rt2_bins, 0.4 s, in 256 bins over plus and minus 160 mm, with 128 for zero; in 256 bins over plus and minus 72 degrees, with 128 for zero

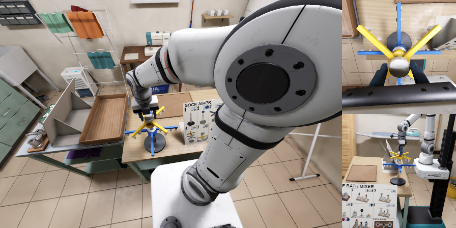R 360 195 297, 0 0 -100, 5 -100 0, 53. Base. Head -9 51. Camera -1 138 756, 62 -10 -78, -16 -99 0

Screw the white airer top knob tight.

0 128 128 128 128 128 137 176 128 128 128 128 128
